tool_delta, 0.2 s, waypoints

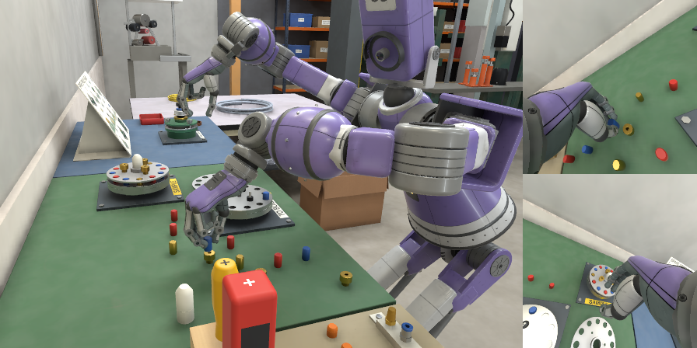R -154 195 997, 0 100 0, -100 0 -1, 33, tips 15 23 124, 23 71 125, 7 71 125, -10 40 66. L -95 372 659, -1 100 0, 89 1 46, 9, tips 15 -32 124, 24 -56 125, 7 -56 125, -10 -41 59. Base. Camera 436, 1 34 94, 100 -2 0

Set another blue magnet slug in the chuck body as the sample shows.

R500500500500500500501t500500500i500500500r500500500 L539531489500500500491t501491498i499503500m499504499r500499498 B500500500
